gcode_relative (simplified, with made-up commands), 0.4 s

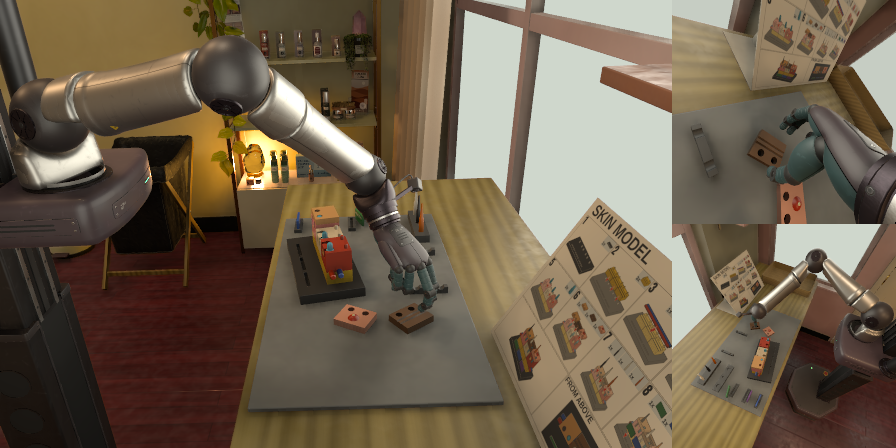R 638 -9 69, -1 0 -100, 58 -81 -1, 63, tips 15 8 124, 24 86 125, 6 86 126, -10 40 66, -21 39 60. Base. Camera 516 -834 615, -1 90 -43, 100 -1 -4

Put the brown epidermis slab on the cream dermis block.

G91 G1 X-0.1 Y-1.0 Z-6.4 A0.0 B0.0 C0.0 S62.6
